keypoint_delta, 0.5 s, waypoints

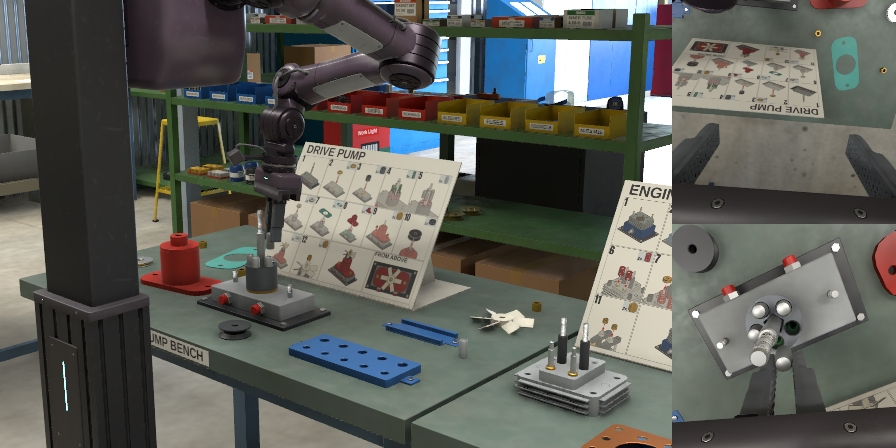R -123 433 1740, -10 99 -6, -47 1 88, 14. L -46 25 1962, 0 100 0, -74 0 68, 110. Base. Camera 574, 0 23 97, 100 1 0

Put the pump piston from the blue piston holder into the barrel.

R496500500497501506500500498 L501500499 B500500500
